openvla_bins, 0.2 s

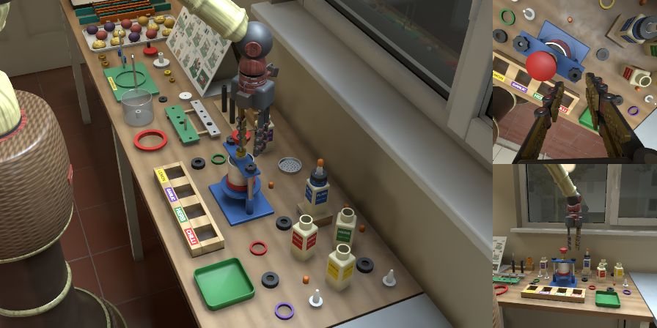R 12 -53 1467, -2 77 64, 84 36 -41, 36. Base. Camera 2001, 1 -77 -64

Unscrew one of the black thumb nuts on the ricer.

128 151 147 128 128 128 69 128 128 128
